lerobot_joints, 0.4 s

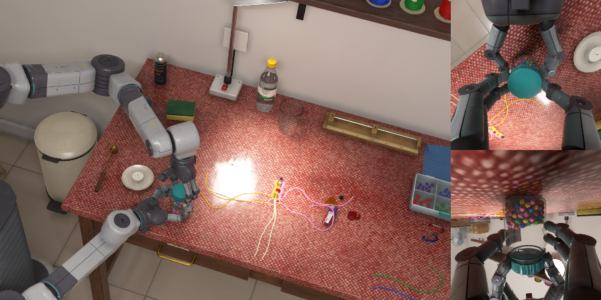R joints 74 5 -95 75 -12 -15 -12, 643 283 54, 49 82 -31, -86 51 0, 57, tips 0 -37 145, 12 37 147, -12 37 147. L joints 81 49 -62 102 77 -102 13, 644 288 104, 0 -1 -100, -82 58 0, 47, tips 0 32 145, 12 -33 146, -12 -32 146. Torso joints 152. Camera 993 -781 1662, -14 62 -77, 95 30 7
{"right_j1.pos": 73.5, "right_j2.pos": 5.1, "right_j3.pos": -94.6, "right_j4.pos": 75.1, "right_j5.pos": -12.1, "right_j6.pos": -15.5, "right_j7.pos": -12.3, "right_grip.pos": 46, "right_thumb_x.pos": 0.0, "right_thumb_y.pos": -37.3, "right_thumb_z.pos": 145.0, "right_index_x.pos": 11.5, "right_index_y.pos": 37.0, "right_index_z.pos": 146.5, "right_middle_x.pos": -11.5, "right_middle_y.pos": 37.5, "right_middle_z.pos": 146.6, "left_j1.pos": 81.3, "left_j2.pos": 48.7, "left_j3.pos": -62.4, "left_j4.pos": 101.6, "left_j5.pos": 77.0, "left_j6.pos": -102.0, "left_j7.pos": 12.7, "left_grip.pos": 37, "left_thumb_x.pos": 0.0, "left_thumb_y.pos": 31.8, "left_thumb_z.pos": 145.1, "left_index_x.pos": 11.5, "left_index_y.pos": -32.6, "left_index_z.pos": 146.3, "left_middle_x.pos": -11.5, "left_middle_y.pos": -31.9, "left_middle_z.pos": 146.3, "t1.pos": 151.9}

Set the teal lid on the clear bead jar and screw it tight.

{"right_j1.pos": 73.5, "right_j2.pos": 5.1, "right_j3.pos": -94.6, "right_j4.pos": 75.1, "right_j5.pos": -12.2, "right_j6.pos": -15.4, "right_j7.pos": -12.3, "right_grip.pos": 34, "right_thumb_x.pos": 0.0, "right_thumb_y.pos": -7.9, "right_thumb_z.pos": 136.3, "right_index_x.pos": 11.5, "right_index_y.pos": 13.1, "right_index_z.pos": 140.7, "right_middle_x.pos": -11.5, "right_middle_y.pos": 13.7, "right_middle_z.pos": 140.8, "left_j1.pos": 82.3, "left_j2.pos": 48.9, "left_j3.pos": -64.0, "left_j4.pos": 101.2, "left_j5.pos": 77.4, "left_j6.pos": -101.3, "left_j7.pos": -30.9, "left_grip.pos": 26, "left_thumb_x.pos": 0.0, "left_thumb_y.pos": 3.2, "left_thumb_z.pos": 135.2, "left_index_x.pos": 11.5, "left_index_y.pos": -9.9, "left_index_z.pos": 140.5, "left_middle_x.pos": -11.5, "left_middle_y.pos": -9.3, "left_middle_z.pos": 140.5, "t1.pos": 151.6}
